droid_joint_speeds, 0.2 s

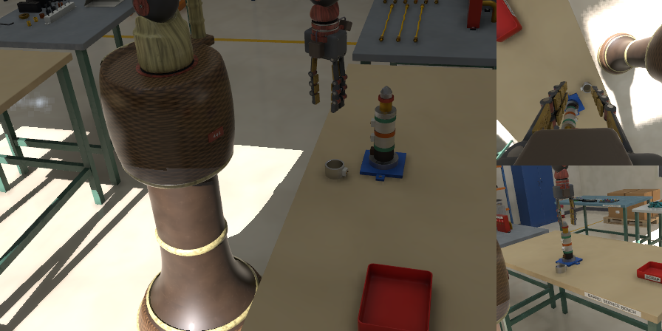R joints -10 9 31 100 -1 39 100, 536 87 295, 0 -1 -100, -100 -2 0, 52. Torso joints 422. Base. Camera 1309 -980 978, -59 59 -55, 74 66 -9

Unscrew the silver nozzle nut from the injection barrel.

[-0.40, 0.24, -0.09, -0.30, -0.01, 0.17, 1.29, 0.60, 0.000, 0.000, 0.000, 0.00]
